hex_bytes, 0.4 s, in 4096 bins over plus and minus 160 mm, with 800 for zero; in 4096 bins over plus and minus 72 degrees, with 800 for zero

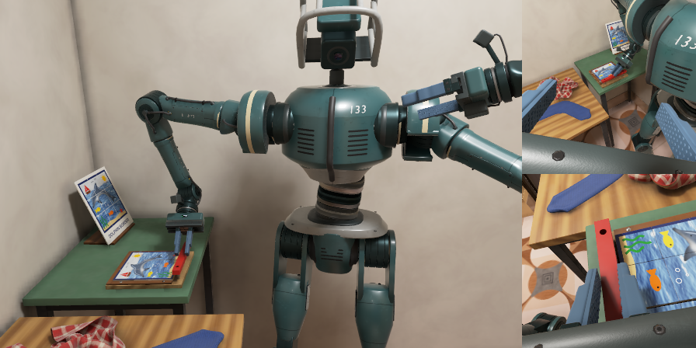R -248 543 1100, -1 60 -80, -100 0 1, 20. L 297 96 783, -82 32 46, 56 32 77, 110. Base. Camera 1425, -1 27 96, 100 3 0

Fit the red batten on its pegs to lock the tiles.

7E07FB818800800800E63800800800800800800000800800800
